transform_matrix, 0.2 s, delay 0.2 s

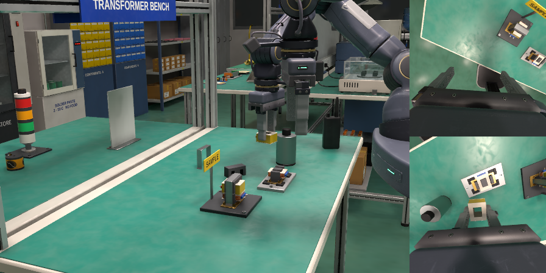R 462 -99 123, 0 0 -100, 60 80 -1, 37. L 438 264 238, 0 0 -100, 0 -100 0, 110. Base. Camera 569 1132 429, 5 -97 -24, -100 -4 -2
right matrix: -0.802 0.598 -0.005 0.462 0.598 0.802 -0.004 -0.099 0.001 -0.006 -1.000 0.123; gripper: 0.037
left matrix: 1.000 0.000 -0.002 0.438 0.000 -1.000 0.000 0.264 -0.002 0.000 -1.000 0.238; gripper: 0.110
base: 0.000 0.000 0.000

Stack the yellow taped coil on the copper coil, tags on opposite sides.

right matrix: -0.926 0.377 0.002 0.440 0.377 0.926 0.002 -0.056 -0.001 0.003 -1.000 0.097; gripper: 0.030
left matrix: 1.000 0.000 -0.001 0.438 0.000 -1.000 0.000 0.264 -0.001 0.000 -1.000 0.238
